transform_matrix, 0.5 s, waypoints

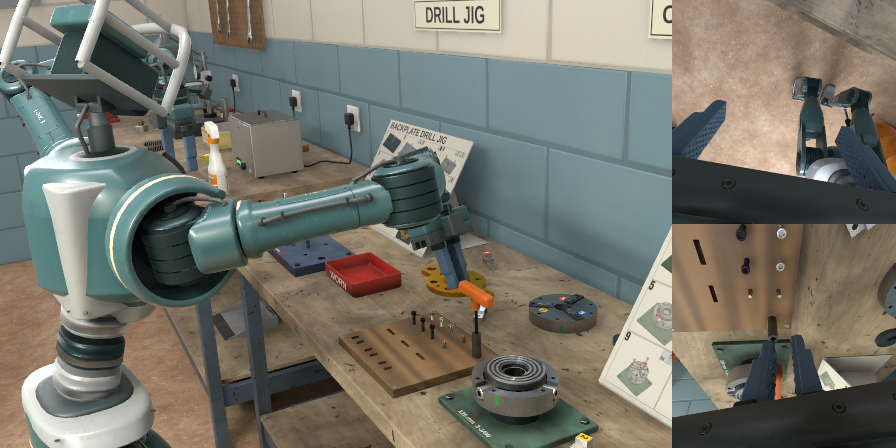R 530 -243 133, 3 -40 -92, 100 8 0, 16. L 269 319 311, 0 0 -100, 0 -100 0, 110. Base. Camera -267 -1118 628, 51 80 -31, 83 -55 -7
right matrix: -0.074 0.997 0.034 0.530 0.913 0.082 -0.401 -0.243 -0.402 0.001 -0.916 0.133; gripper: 0.016
left matrix: 1.000 0.002 0.001 0.269 0.002 -1.000 -0.002 0.319 0.001 0.002 -1.000 0.311; gripper: 0.110
base: 0.000 0.000 0.000

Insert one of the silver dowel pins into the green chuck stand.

right matrix: -0.066 0.997 0.039 0.531 0.912 0.076 -0.403 -0.248 -0.405 0.009 -0.914 0.035
left matrix: 1.000 0.002 0.001 0.269 0.002 -1.000 -0.002 0.318 0.001 0.002 -1.000 0.312
